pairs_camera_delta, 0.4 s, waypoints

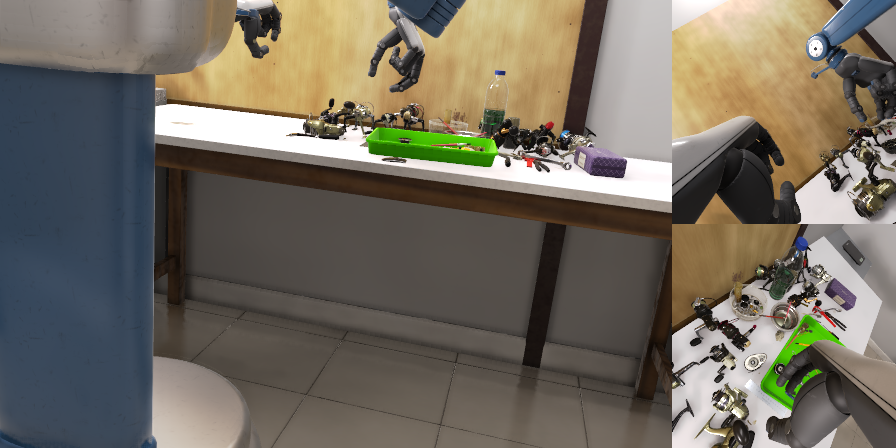R 137 -410 1866, -56 78 27, 81 59 -2, 52, tips 21 30 176, 33 103 178, 9 103 178, -14 57 94, -30 55 84. L -180 -485 1812, 23 60 77, -40 78 -48, 16, tips 24 -40 154, 24 -93 157, 9 -62 105, -14 -58 94, -30 -56 84. Camera 1040, 8 -96 -28

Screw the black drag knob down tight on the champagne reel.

done
